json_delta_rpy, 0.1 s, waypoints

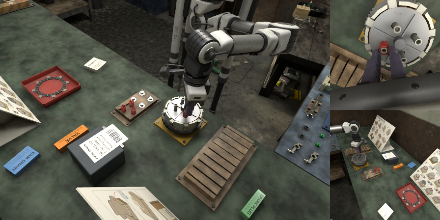R 722 85 108, 0 0 -100, -90 -43 0, 16. Base. Camera 1192 152 610, -64 -20 -74, -36 93 7

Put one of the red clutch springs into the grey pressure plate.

{"arm": {"position": {"x": 0.1, "y": -0.6, "z": -1.0}, "rotation": {"roll": 0.0, "pitch": 0.0, "yaw": 0.5}, "grip": 0.00}, "base": {"forward": -0.2, "left": 0.2, "turn_left": 0.0}}
